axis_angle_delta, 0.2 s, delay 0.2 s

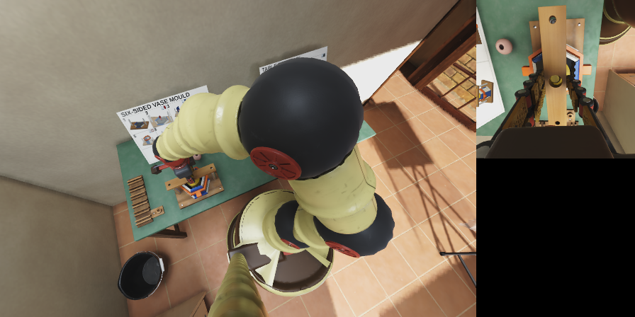R 329 309 180, 6 1 -100, -99 -16 -6, 37. Camera 32 179 903, 40 -11 -91, -26 -97 0

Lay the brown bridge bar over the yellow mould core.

position: 0.1 0.1 -1.1; gripper: 2.5
